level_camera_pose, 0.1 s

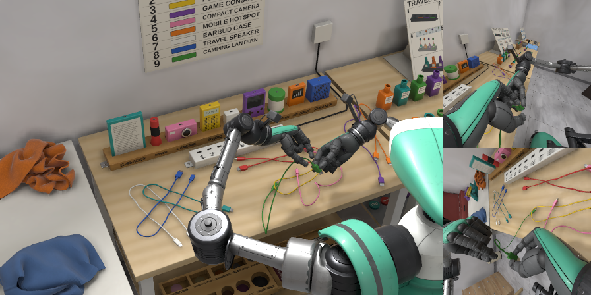R 271 1163 1201, -52 0 -86, -57 74 34, 4, tips 16 32 125, 16 58 126, 7 45 63, -10 42 56, -22 41 51. L 233 1115 1185, 64 68 -37, -51 1 -86, 11, tips 15 -28 124, 16 -65 126, 6 -44 74, -10 -40 66, -21 -39 60. Base. Camera 1324, 0 67 74, 100 -1 0
R568791550448500414443574534004t500500500i500500500m500500500r500500500l500500500 L558779546564568463449501414011t500500500i500500500m500500500r500500500l500500500 B500500500

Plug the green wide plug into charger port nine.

R568791550448500414443574534000t501512496i502487496r500499500l501500500 L558779546564568463449501414010m500500499
